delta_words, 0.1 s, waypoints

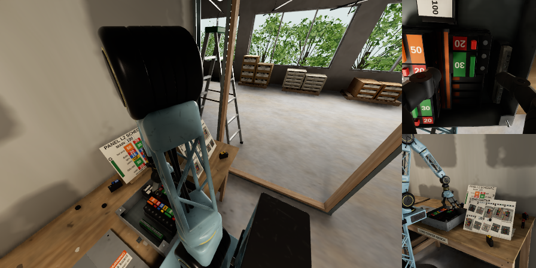R -204 686 475, 3 100 6, 49 -6 87, 80, tips 0 -53 176, 30 122 159, 0 51 178, -30 124 158. Base. Camera 836, 0 56 83, 100 0 0

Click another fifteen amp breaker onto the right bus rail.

R tipaway 0 close 1t500500500i500504496m500500500r500501499 B500500502
